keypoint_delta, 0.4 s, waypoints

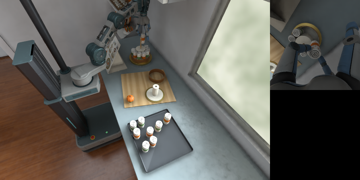R 61 633 1173, 0 100 0, 94 0 33, 39, tips 0 -29 157, 118 0 143, 0 28 158, -118 0 143. Base. Camera 1683, -1 78 63, 100 2 0

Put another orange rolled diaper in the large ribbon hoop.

R495549512516501506488501496t500501500i500500499m500498499r499500499 B500500500
